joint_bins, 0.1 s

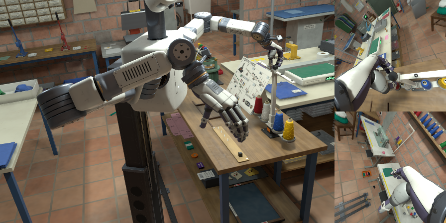R joints 65 110 -38 134 -91 79 -132, 358 -419 561, 0 -1 -100, 96 -29 0, 96, tips 15 -12 123, 21 106 124, 4 106 125, -13 107 122, -28 104 102. L joints -29 97 24 108 57 -74 80, 489 539 414, 0 0 -100, -62 -78 0, 33, tips 15 -23 124, 24 -71 126, 6 -71 125, -10 -41 63, -22 -39 57. Torso joints 913. Base. Camera 471 -1135 976, -31 84 -44, 95 30 -10

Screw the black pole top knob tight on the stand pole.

128 128 129 129 128 129 128 255 128 128 128 128 128 128 128 128 128 128 128 128 128 128 128 123 136 128 124 135 122 145 87 128 128 128 128 128 128 128 128 128 128 128 129 128 128 128 128 128 128 128
